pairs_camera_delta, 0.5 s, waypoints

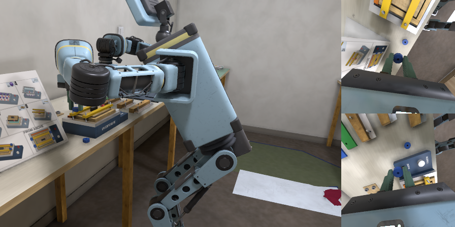R -326 -131 1402, -6 95 30, 90 19 -41, 26. L -352 -24 1034, -7 95 30, 99 10 -10, 25. Base. Camera 1250, 6 -95 -29

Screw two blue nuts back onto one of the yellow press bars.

R: position x=-12 y=+25 z=-87 rotation rx=+0.3 ry=-4.5 rz=-1.3 grip=-8 | L: position x=-42 y=-29 z=+85 rotation rx=+0.4 ry=-4.2 rz=-1.4 grip=-7 | base forward=+0 left=+0 turn_left=+0.0
